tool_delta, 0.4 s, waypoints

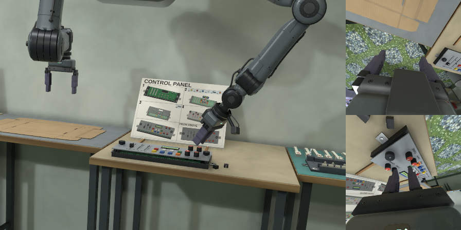R 122 309 1368, -46 83 31, -57 -1 -82, 26. L -432 186 1533, 0 100 0, 100 0 -7, 94. Base. Camera 401, 1 16 99, 100 -8 0

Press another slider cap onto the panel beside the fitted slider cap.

R572469466543488556500 L500500500500500500500 B500500500
